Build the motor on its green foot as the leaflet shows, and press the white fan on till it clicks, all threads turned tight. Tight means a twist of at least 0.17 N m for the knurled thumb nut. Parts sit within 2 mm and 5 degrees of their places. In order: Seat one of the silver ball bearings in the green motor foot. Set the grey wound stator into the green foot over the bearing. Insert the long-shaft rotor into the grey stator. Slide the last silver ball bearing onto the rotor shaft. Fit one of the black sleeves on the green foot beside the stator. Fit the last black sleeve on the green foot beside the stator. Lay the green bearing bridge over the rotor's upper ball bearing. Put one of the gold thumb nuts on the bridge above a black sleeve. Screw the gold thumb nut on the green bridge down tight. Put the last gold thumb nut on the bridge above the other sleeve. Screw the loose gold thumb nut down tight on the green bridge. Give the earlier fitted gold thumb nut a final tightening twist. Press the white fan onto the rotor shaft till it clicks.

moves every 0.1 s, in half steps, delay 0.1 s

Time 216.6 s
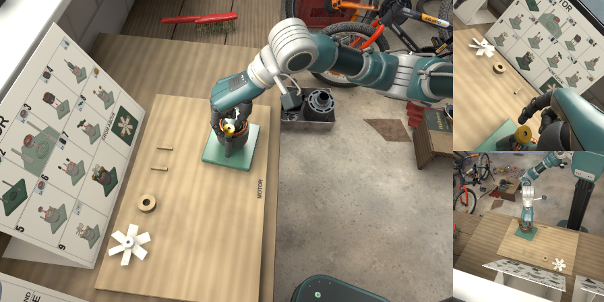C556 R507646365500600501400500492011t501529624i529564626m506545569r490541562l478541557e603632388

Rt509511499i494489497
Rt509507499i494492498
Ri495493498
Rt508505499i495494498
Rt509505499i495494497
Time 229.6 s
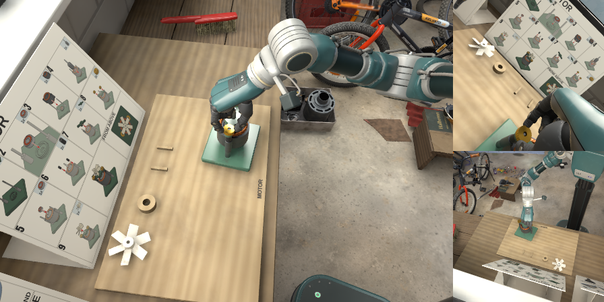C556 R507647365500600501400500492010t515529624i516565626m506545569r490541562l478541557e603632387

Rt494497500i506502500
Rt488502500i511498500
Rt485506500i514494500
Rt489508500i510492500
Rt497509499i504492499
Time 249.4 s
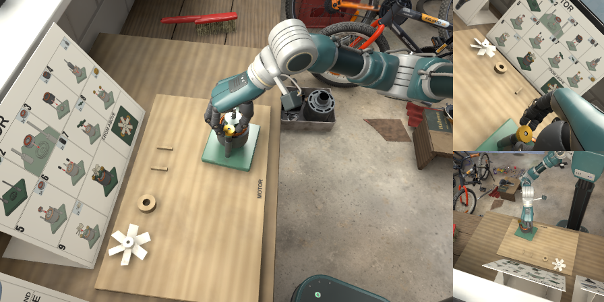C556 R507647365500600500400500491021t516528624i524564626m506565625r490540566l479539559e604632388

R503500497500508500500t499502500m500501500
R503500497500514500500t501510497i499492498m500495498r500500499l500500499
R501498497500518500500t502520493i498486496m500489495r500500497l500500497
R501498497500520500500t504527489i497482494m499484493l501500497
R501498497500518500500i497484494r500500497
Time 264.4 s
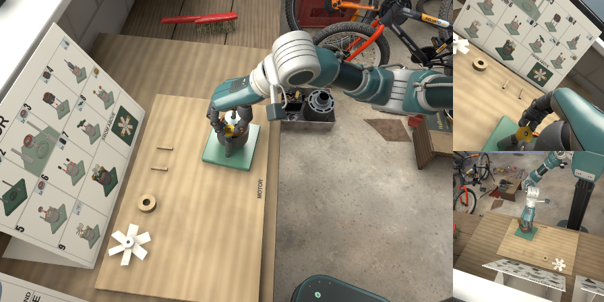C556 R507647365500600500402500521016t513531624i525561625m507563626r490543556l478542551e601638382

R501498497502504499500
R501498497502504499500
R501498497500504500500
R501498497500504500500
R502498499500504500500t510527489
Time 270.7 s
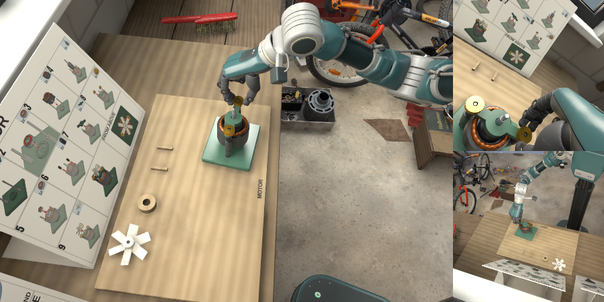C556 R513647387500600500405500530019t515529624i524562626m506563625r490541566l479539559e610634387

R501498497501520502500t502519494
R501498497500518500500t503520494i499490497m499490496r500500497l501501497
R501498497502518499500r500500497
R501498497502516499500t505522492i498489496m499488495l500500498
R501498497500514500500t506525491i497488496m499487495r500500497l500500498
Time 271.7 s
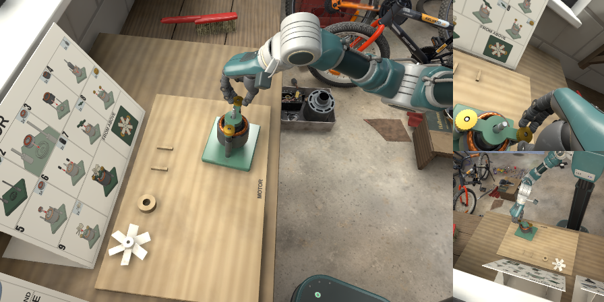C556 R513647386499600500415500553016t512531624i524560625m505562625r490541558l479541552e607637384

hold
R501498497500504500500i497486495r499501499l500501499
R501498497500504500500
R501498497500504500500
R501498497500504500500
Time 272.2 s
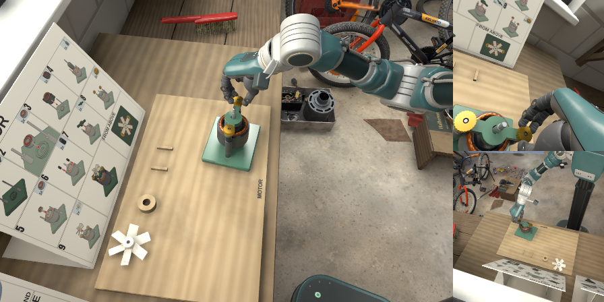C556 R513647387500600500417500556015t512531624i525561625m505561625r490542556l478542551e607637384

R499498498500504500500
R499498498500504500500t509527489i496485494r500501499
R501498497500504500500
R501498497500504500500
hold
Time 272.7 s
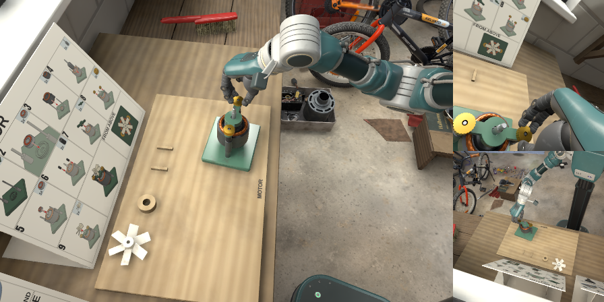C556 R513647387500600500418500558015t512531624i525560625m505561625r490543556l478542551e606637383

R501498497500504500500t510527489
hold
R501498497500504500500
R501498497500504500500
R501498497502506499500
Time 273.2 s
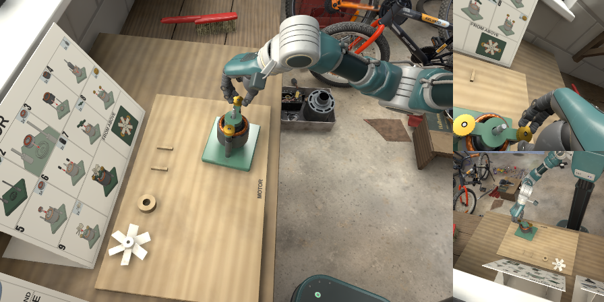C556 R513647387499600500420500560015t512531624i525560625m505561625r490543556l478542551e606638383

Rt511527489i496485494
R501498497500504500500
R501498497500504500500
R501498497500500500500
hold
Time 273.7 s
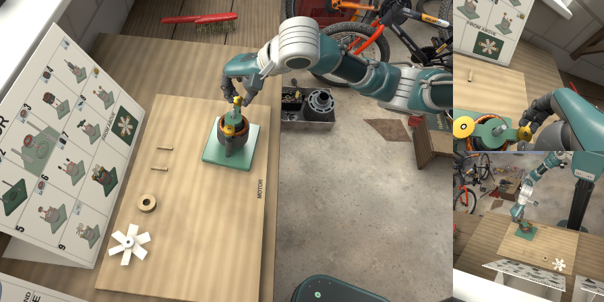C556 R513647387500600500421500562015t513531624i524561625m505561625r490543556l478542551e605638383

Rt512527489
hold
hold
R501498497502506499500
R501498497502512499500
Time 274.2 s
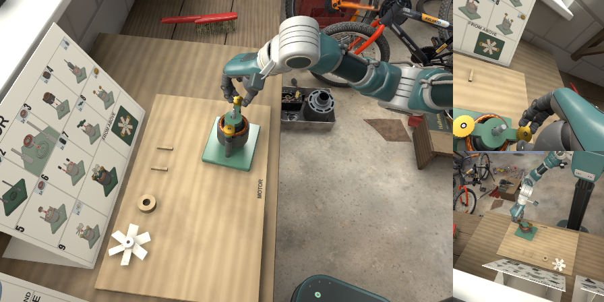C556 R513647387500600500421500561015t514531624i524561625m505561625r490543556l478542551e605638383

R500498496500514500500
R500498496500512500500
R501498497500512500500i496483493m501488494
R501498497500510500500
hold
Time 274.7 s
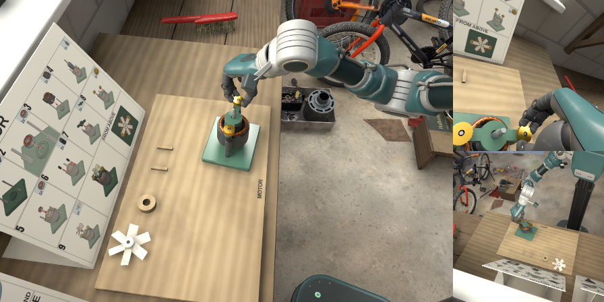C556 R513647387500600500427500569016t514531624i524561625m505561625r490543556l478542551e603639382

hold
hold
hold
R499498492500510500500t508528489m500491496
R499498492500518500500
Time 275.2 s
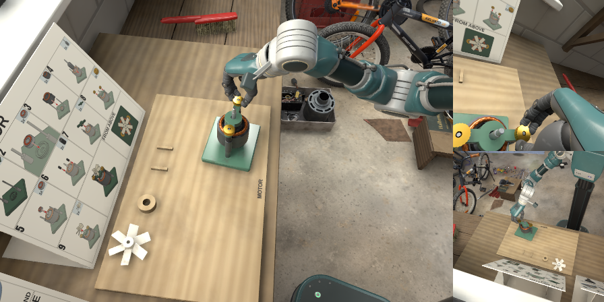C556 R513647387500600500429500570016t516530624i522563626m506559624r490543556l478542551e603639381

R499498494500522500500
R499498494500522500500
R499498494500520500500
R499498494500516500500
hold
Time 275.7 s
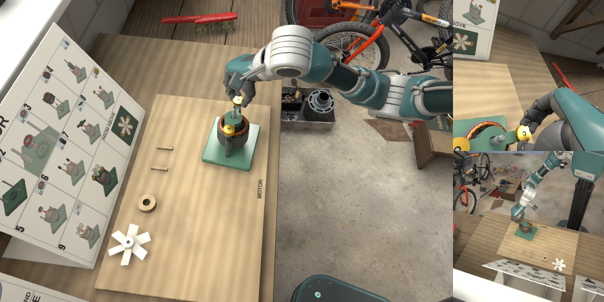C556 R513647387500600500442500582016t513531624i522563626m507560625r490543556l478542551e599640379

hold
R501498497500500500500
hold
Rt513528489m499489495
hold
R501498497500500500500
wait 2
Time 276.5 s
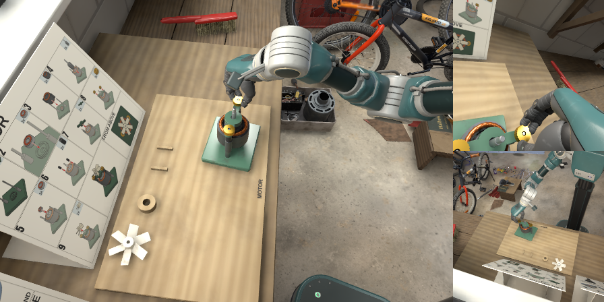C556 R514647387500600500443500582015t513531624i522563626m506560625r490543556l478542551e599640379

hold
Rt512527490i498483494m500491496
Rt506513496i499491497m500496498
Rt499500500i499500500m499500500
Rt500499500i500501500m500501500
Rt500499500i500502500m500502500
Rt501498500i500502500m500502500
Rt501497500i500503500m500503500
Rt502492500i500507500m500509500r500499502l500499501
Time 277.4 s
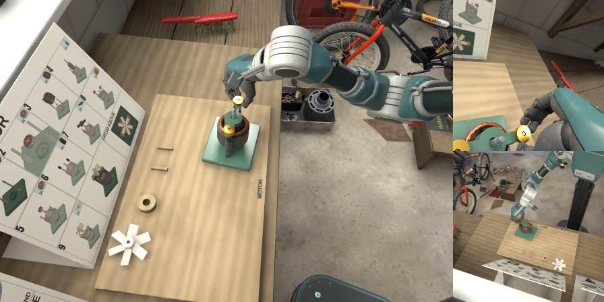C556 R513647387500600500443500582021t512528624i523566626m506562625r490543556l478542551e599640379

Rt502494500r500498506l501498505
Rt502497500i501504499r500499504l500498504
Rr500501505l501498506
Rr500499505
Rl501499504
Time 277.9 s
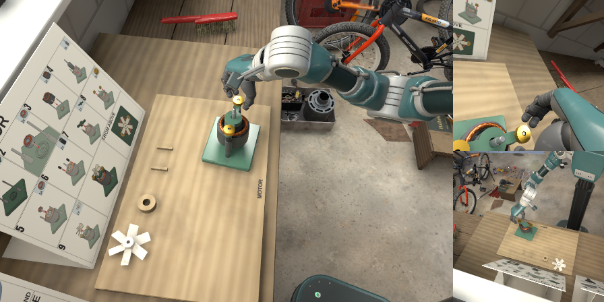C556 R513647387500600500444500583034t515522624i523571625m506571625r490542561l478539556e599640379

Rr500499503
Rr500500502
hold
R500494496
R499484494500496500500
R497478493500488500500
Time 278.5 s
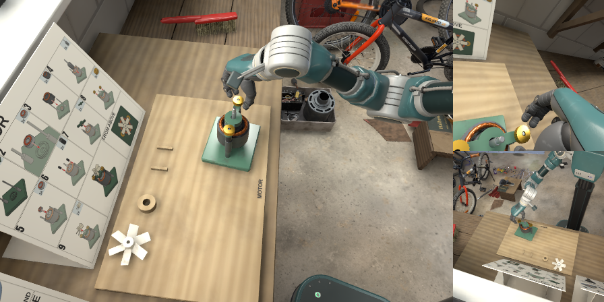C556 R513646387500600500443500582034t515522624i524572625m506571625r490540566l479539559e598640379

R498480496500476500500
R500482496500468500500
R503482497500464500500
R500482496500464500500
R500486496500464500500
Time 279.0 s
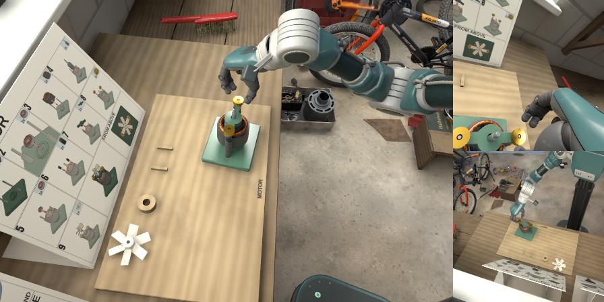C556 R513641386500600500425500566034t515522624i524572625m506571625r490540566l479539559e600638382

R500494496501464502500
R500506496501464502500
R501518497500466500500
R501528497498466501500
R501528497498470501500
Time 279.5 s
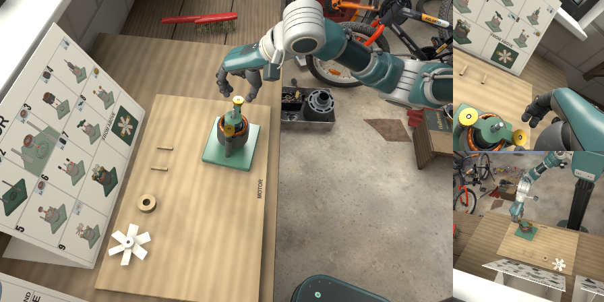C556 R513643386500600501408500540034t515522624i524572625m506571625r490540566l479539559e606635385

R501520497501478502500
R501510497501488502500
R501504497500496500500
hold
hold
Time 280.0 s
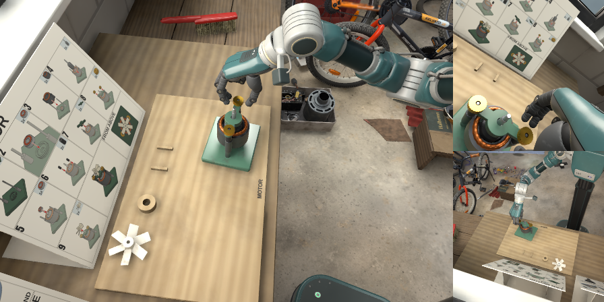C556 R513647386500600501404500526034t515522624i524572625m506571625r490540566l479539559e610635386

Ri500501500
R504500498t500504500i500496500m500496500
R504502500
Rt500504500m500496500
Rt500504500i500496500m500496500
Rm500496500
